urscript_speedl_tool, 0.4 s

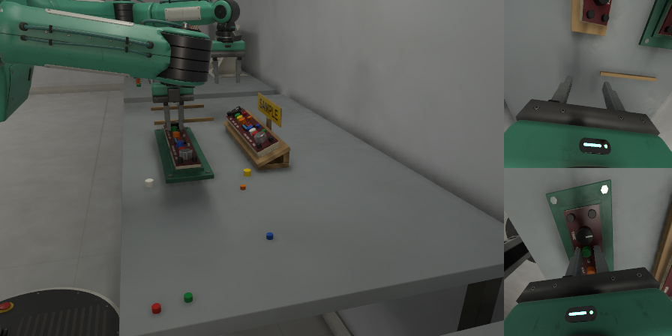R -220 328 1145, 0 100 0, 96 0 28, 24. L -80 236 1372, 0 100 0, -98 0 -21, 60. Base. Camera 1179, 0 37 93, 100 0 0

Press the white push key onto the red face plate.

speedl(in_tool([-0.002, -0.001, -0.047, 0.00, -0.01, 0.00]), a=5) # right
rq_move(204) # right
speedl(in_tool([0.000, 0.000, 0.000, 0.00, 0.00, 0.00]), a=5) # left
rq_move(117) # left
set_base([0.000, 0.000, 0.000])
